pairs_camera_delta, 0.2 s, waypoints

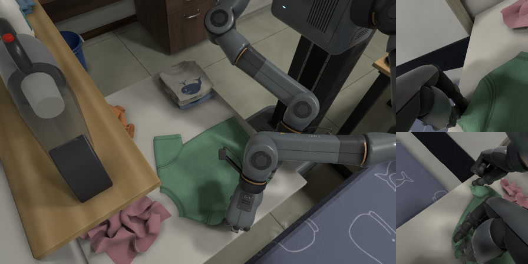R 214 120 822, 1 58 82, -70 59 -41, 0, tips 10 46 120, 24 51 122, 6 45 64, -14 42 56. L 92 238 737, 0 57 82, 34 -78 53, 0, tips 9 -52 117, 23 -37 117, 6 -46 63, -14 -42 56. Base. Camera 1496, 0 -57 -82

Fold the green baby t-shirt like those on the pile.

R: position x=+0 y=+1 z=+2 rotation rx=+0.2 ry=+0.1 rz=+0.0 thumb thumb_x=+11 thumb_y=+22 thumb_z=-11 index index_x=-2 index_y=-23 index_z=-13 middle middle_x=+0 middle_y=+0 middle_z=+0 ring ring_x=+0 ring_y=+0 ring_z=+0 | L: position x=+0 y=+0 z=+0 thumb thumb_x=+11 thumb_y=-17 thumb_z=-9 index index_x=-1 index_y=+12 index_z=-9 middle middle_x=+0 middle_y=+1 middle_z=+0 ring ring_x=+0 ring_y=+0 ring_z=+1 | base forward=+0 left=+0 turn_left=+0.0
